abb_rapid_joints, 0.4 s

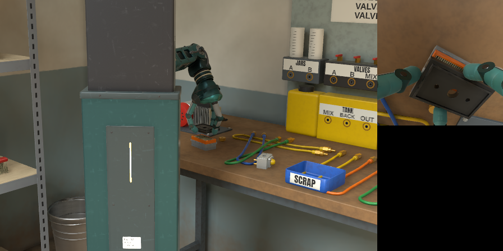R joints 27 1 90 -37 -104 -68, 308 -191 70, 5 -4 -100, 80 60 2, 60, tips 0 -35 151, 35 20 152, -35 20 152. Torso joints 818. Base. Camera -1410 -169 505, 97 2 -24, 3 -100 1
MoveAbsJ [27.0,1.1,90.0,-37.4,-104.0,-67.8], vmax, fine, tool0;
g_MoveTo 59.8;
Set_thumb [0.0,-34.7,151.1];
Set_index [34.6,20.0,152.2];
Set_middle [-34.5,19.9,152.2];
Set_torso [818.3];
Set_base [0.0,0.0,0.0];

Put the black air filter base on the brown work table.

MoveAbsJ [27.5,3.8,80.5,-36.3,-100.6,-65.8], vmax, fine, tool0;
g_MoveTo 44.6;
Set_thumb [0.0,-31.9,150.5];
Set_index [17.7,17.0,148.2];
Set_middle [-17.5,17.4,148.2];
Set_base [-0.1,0.0,0.0];
